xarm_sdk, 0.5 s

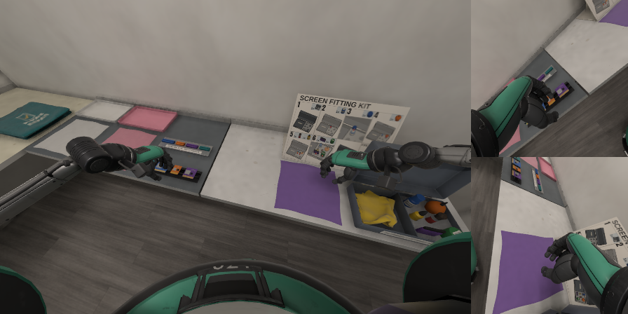R 366 -340 151, 0 -1 -100, 78 63 0, 20, tips 15 29 124, 21 64 125, 4 64 125, -13 65 122, -27 67 109. L 405 226 165, 0 -1 -100, -91 42 0, 30, tips 15 -25 124, 21 -70 125, 4 -69 126, -13 -70 122, -28 -72 109. Base. Camera 92 -2 604, 64 -3 -77, -5 -100 0
right.set_servo_cartesian([365.9, -339.9, 150.7, -179.9, 0.4, 128.9])
right.set_gripper_position(178)
right.move_thumb(14.8, 29.1, 124.4)
right.move_index(21.2, 64.2, 125.4)
right.move_middle(4.1, 64.2, 125.4)
right.move_ring(-12.7, 64.8, 121.9)
right.move_little(-27.3, 66.8, 109.4)
left.set_servo_cartesian([404.5, 226.0, 164.7, -180.0, -0.4, -115.1])
left.set_gripper_position(263)
left.move_thumb(14.9, -24.7, 124.3)
left.move_index(21.2, -69.5, 125.2)
left.move_middle(3.7, -69.3, 125.6)
left.move_ring(-12.7, -69.7, 121.8)
left.move_little(-27.6, -71.5, 109.4)
base.move(0.0, 0.0, 0.0)

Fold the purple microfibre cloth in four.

right.set_servo_cartesian([366.3, -341.4, 149.8, -179.9, 0.3, 128.9])
right.set_gripper_position(182)
right.move_thumb(14.9, 28.9, 124.5)
right.move_middle(4.1, 64.9, 125.4)
right.move_little(-27.3, 66.4, 109.4)
left.set_servo_cartesian([405.0, 224.7, 164.8, -180.1, -0.3, -115.1])
left.set_gripper_position(264)
left.move_thumb(15.0, -24.6, 124.3)
left.move_ring(-12.6, -69.4, 121.7)
base.move(11.1, -17.9, -9.6)
